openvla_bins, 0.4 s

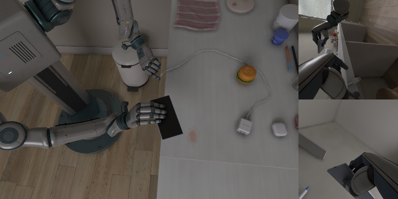R 43 37 685, 100 -4 -7, -8 -40 -91, 3, tips 15 40 121, 24 57 120, 3 59 125, -13 60 120, -27 59 108. L 41 -130 897, 74 38 56, 3 -85 53, 39, tips 15 -9 122, 16 -90 122, 7 -36 87, -9 -32 78, -18 -32 70. Camera 766, -8 -41 -91

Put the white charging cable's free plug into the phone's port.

128 128 128 128 128 128 0 128 128 128 128 128 128 128 128 128 128 128 128 128 128 128 131 129 130 125 131 140 58 128 125 128 128 143 129 128 128 128 128 128 128 128 128 128
